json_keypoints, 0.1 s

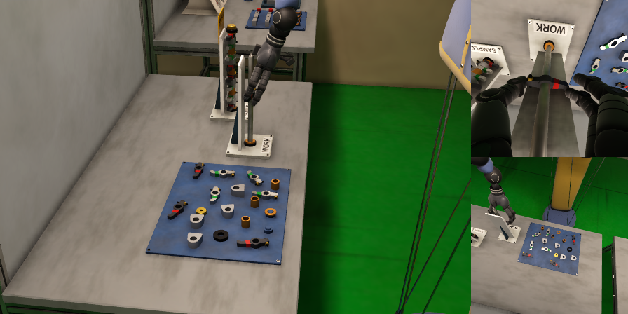R 634 -485 212, 37 -4 -93, 8 100 -1, 79, tips 0 -53 181, 15 54 178, -15 42 176. Base. Camera 666 1321 1022, 1 -86 -51, -100 -1 0
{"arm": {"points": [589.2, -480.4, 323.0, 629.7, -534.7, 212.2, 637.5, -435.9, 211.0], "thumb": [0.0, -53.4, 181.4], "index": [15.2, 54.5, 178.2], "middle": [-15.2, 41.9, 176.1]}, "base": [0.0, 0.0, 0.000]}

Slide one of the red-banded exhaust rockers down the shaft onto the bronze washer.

{"arm": {"points": [587.7, -481.4, 292.2, 626.8, -529.9, 181.4, 633.3, -446.2, 178.9], "thumb": [0.0, -39.5, 180.5], "index": [15.2, 54.8, 178.2], "middle": [-15.2, 44.0, 182.0]}, "base": [-0.3, 0.1, -0.001]}
